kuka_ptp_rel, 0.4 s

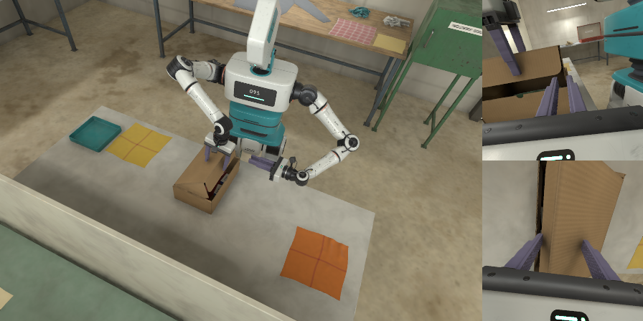R joints 124 13 -126 99 -59 69 75, 428 -86 180, -2 -12 -99, -14 -98 12, 84. L joints 21 57 -50 106 -33 59 -105, 320 65 152, -16 -99 -5, -99 16 -3, 18. Torso joints 401. Base. Camera 1344 238 1327, -64 -14 -75, -30 95 7

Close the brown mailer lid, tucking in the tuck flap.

R: PTP_REL {A1 -2.25, A2 -5.96, A3 -0.85, A4 -4.64, A5 0.40, A6 3.31, A7 0.81}
R: GRIP(84.9)
